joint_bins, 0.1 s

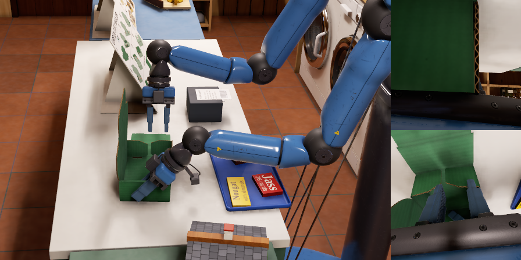R joints -2 21 87 23 -104 -76, 559 -113 91, 4 37 -93, -100 8 -1, 37. L joints -13 9 85 -11 -52 9, 628 121 27, 68 -1 -73, 10 99 8, 16. Torso joints 714. Base. Camera 661 1436 1017, -12 -85 -51, -99 12 3

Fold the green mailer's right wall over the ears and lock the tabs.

126 128 131 113 125 151 143 128 128 130 128 127 128 81 128 128 128 128
